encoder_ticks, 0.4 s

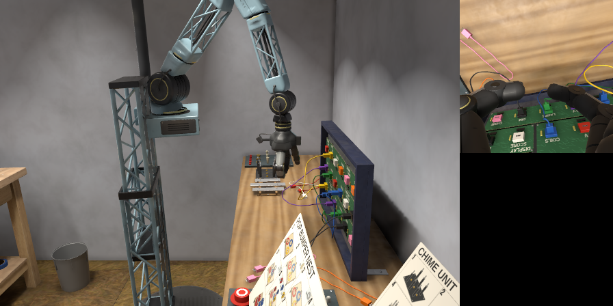R joints 32 36 1 128 0 16 -97, 484 -259 273, 1 0 -100, 42 91 1, 29, tips 0 -28 158, 30 125 157, 0 25 160, -30 125 157. Torso joints 810. Base. Camera 186 -1568 753, 7 96 -28, 100 -9 -5
2418,2454,2059,3506,2043,2230,949,29,0,-28,158,30,125,157,0,25,160,-30,125,157,810,0,0,2048

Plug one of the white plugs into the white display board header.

2275,2419,2039,3591,2132,2182,1135,29,0,-28,158,30,125,157,0,25,160,-30,125,157,810,0,0,2048
